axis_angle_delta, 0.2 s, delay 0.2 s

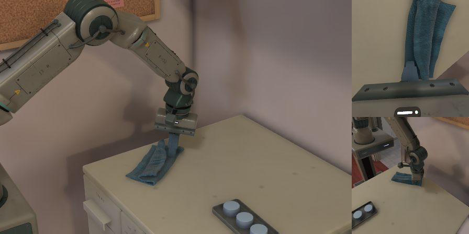R 620 46 21, -10 8 -99, -76 64 13, 0. Camera -118 -1184 836, 47 77 -44, 85 -53 -1

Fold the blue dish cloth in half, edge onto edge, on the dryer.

position: -0.1 0.0 -0.5; rotation: 0.46 0.26 0.85 0.6
